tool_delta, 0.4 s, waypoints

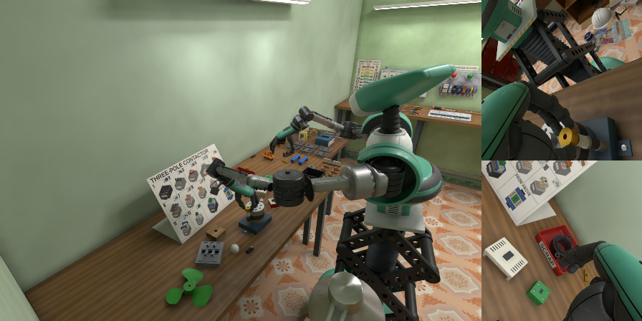R 198 570 1242, 0 100 1, -99 -1 12, 88, tips 15 -5 125, 24 98 125, 7 98 126, -10 40 66, -21 39 59. L 5 658 889, 11 98 16, -97 8 22, 16, tips 13 -29 124, 25 -60 126, 6 -60 125, -10 -43 56, -22 -42 51. Base. Camera 1578, -2 44 90, 100 4 0

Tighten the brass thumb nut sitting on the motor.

R501500500500500500501t500499500m500500500r500500500l500500499 L502501499501501522485t504486497i498511496m500508496r500500500l500500500 B500500500
